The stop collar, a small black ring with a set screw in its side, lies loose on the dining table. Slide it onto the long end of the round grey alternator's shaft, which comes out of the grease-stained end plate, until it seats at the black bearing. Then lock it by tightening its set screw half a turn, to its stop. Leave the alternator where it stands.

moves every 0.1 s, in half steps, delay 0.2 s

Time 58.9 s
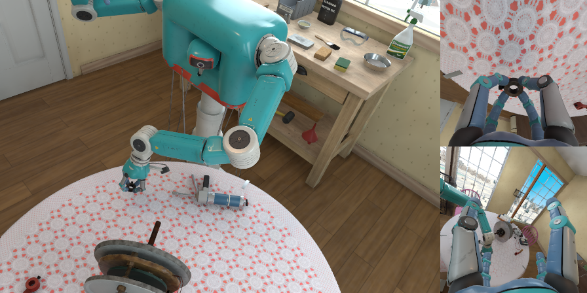C546 R429592488543507410412527461126t500427623i572500623m500572623r428500623e392649570 L457728417472595489575514435025t500519622i519500622m500480622r480500622e539659403

L511472494500470522500
L513474494500470524500
L513476494500472524500
L515476493500472524500
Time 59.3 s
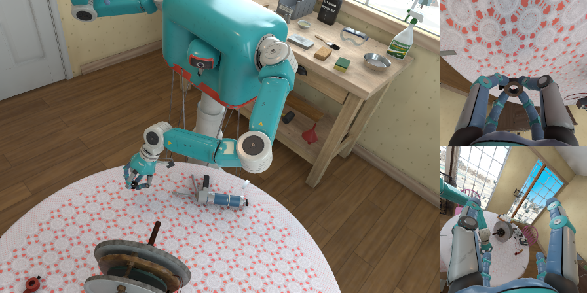C546 R429592488543507410412527461126t500427623i572500623m500572623r428500623e392649570 L459722415459589481584528453025t500519622i519500622m500480622r480500622e548661401

L515478493500472524500
L515480493500470524500
L513482494500472524500
L515484493500472526500
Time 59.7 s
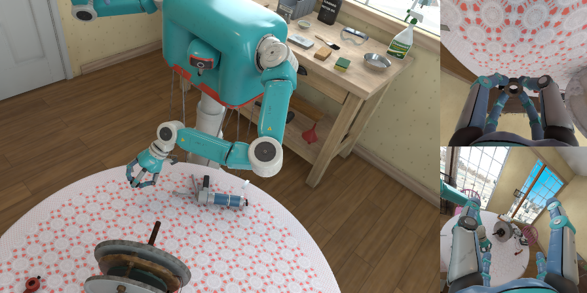C546 R429592488543507410412527461126t500427623i572500623m500572623r428500623e392649570 L462717413449581471585544472025t500519622i519500622m500480622r480500622e556666402

L515486491500472526500
L517488491502472526500
L515488491502474526500
L515488491500474526500
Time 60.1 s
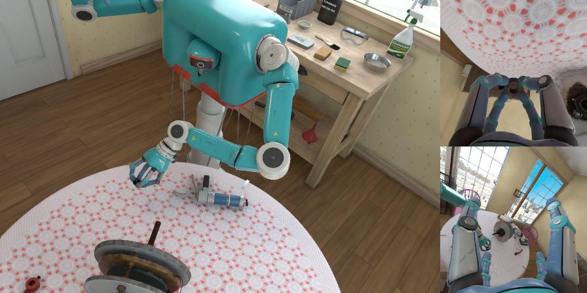C546 R429592488543508410412527461126t500427623i572500623m500572623r428500623e392649570 L465714411441570460579561490025t500519622i519500622m500480622r480500622e563672405

L515488493501474528500
L517490491501472528500e524532522
L517492491503474528500i479501489r521501489
L515492491503474528500
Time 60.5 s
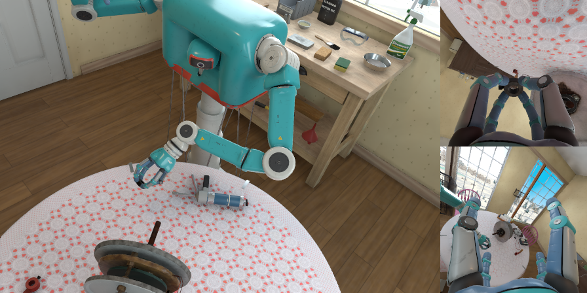C546 R430592488543507410412527461126t500427623i572500623m500572623r428500623e392649570 L468712409437558448565576506025t500519622i519500622m500480622r480500622e569680409

L516494489501474528500
L516496489501474528500
L516496489503474528500i479501489r521501489
L516496489503476528500i479501489r521501489
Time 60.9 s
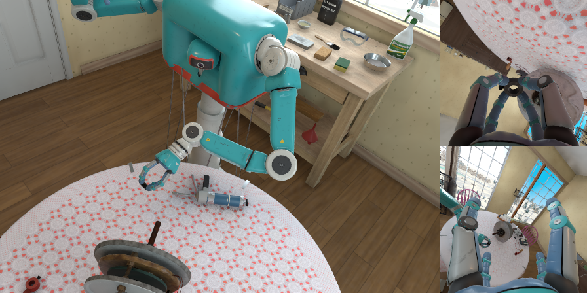C546 R430592488543508410412527461126t500427623i572500623m500572623r428500623e392649570 L471711406437545437545588518025t500519622i519500622m500480622r480500622e573687416

L516496489501476528500i479501489r521501489
L516498489501476528500i479501489r521501489e508526533
L516500489503476530500i479501489r521501489e505524532
L514500489503476530500i479501489r521501489e504524534
